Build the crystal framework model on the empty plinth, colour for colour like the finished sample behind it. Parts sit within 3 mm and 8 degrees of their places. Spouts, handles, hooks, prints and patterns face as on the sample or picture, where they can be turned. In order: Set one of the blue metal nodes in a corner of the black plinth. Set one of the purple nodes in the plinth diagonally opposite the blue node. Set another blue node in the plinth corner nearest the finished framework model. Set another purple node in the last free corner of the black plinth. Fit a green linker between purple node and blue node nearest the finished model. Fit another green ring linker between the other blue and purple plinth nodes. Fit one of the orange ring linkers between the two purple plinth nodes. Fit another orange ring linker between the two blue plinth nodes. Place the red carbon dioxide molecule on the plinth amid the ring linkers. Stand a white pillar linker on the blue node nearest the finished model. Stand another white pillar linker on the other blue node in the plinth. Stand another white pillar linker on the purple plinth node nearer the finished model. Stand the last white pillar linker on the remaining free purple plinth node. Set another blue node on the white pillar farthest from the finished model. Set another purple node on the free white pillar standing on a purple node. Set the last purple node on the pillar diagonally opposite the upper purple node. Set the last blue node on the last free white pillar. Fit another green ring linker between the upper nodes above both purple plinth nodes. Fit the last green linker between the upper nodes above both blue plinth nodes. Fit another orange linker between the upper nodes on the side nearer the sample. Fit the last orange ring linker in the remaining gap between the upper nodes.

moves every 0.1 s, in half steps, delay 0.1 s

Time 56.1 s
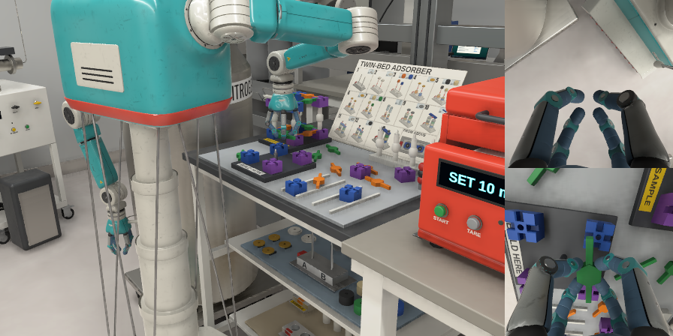C519 R521598604499600500600501494025t500481622i519500622m500519622r481500622e561520550 L378704629500600500577500436020t500517623i517500623m500483623r483500623e359581635

R516530491501514498500
R503520497501506498500
R498506499500502500500
R500498500
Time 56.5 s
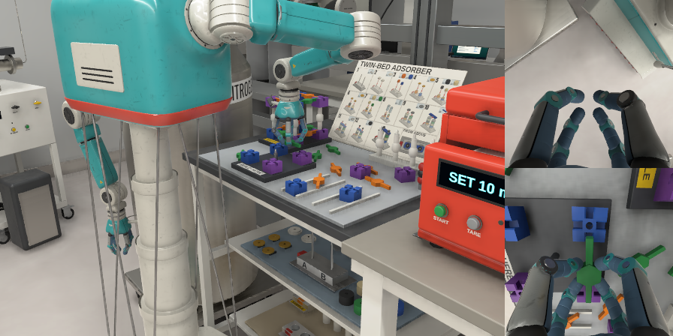C519 R524603602500600501599500485025t500481622i519500622m500519622r481500622e562523546 L378704629500600500577500436020t500517623i517500623m500483623r483500623e359581635

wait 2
R500504500500498500500
R501510498499496502500
R499512497
R498510499
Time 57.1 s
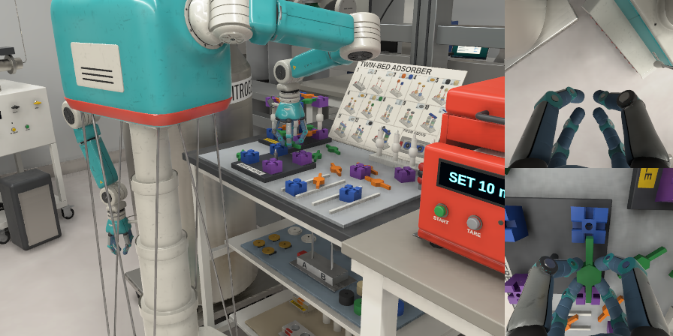C519 R524604602499600500599501486025t500481622i519500622m500519622r481500622e562523546 L378704629500600500577500436020t500517623i517500623m500483623r483500623e359581635

R498508499
R500508500
hold
hold
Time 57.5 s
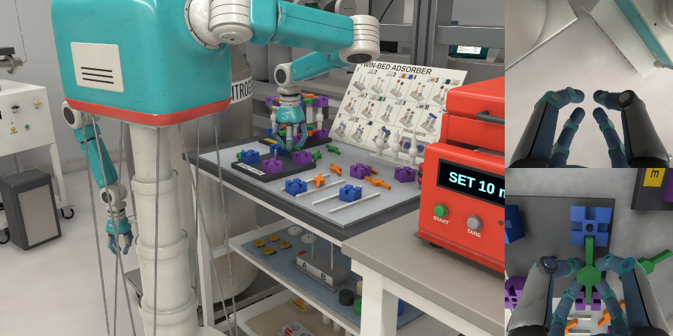C519 R524606602499600500599501486025t500481622i519500622m500519622r481500622e562525546 L378704629500600500577500436020t500517623i517500623m500483623r483500623e359581635

hold
R500502500
R499502497
hold
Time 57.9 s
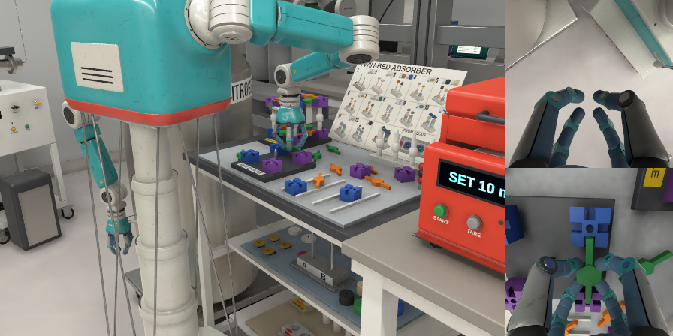C519 R524607602499600500599501486025t500481622i519500622m500519622r481500622e562525546 L378704629500600500577500436020t500517623i517500623m500483623r483500623e359581635

hold
hold
R500500500
R500504500
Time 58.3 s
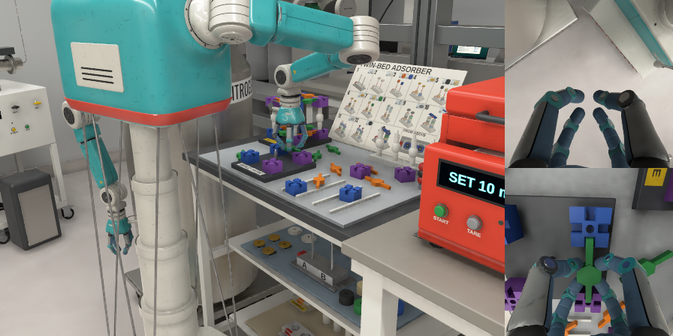C519 R524607602499600500599501486025t500481622i519500622m500519622r481500622e562525546 L378704629500600500577500436020t500517623i517500623m500483623r483500623e359581635

R498508499
R501510498
R501508498
hold
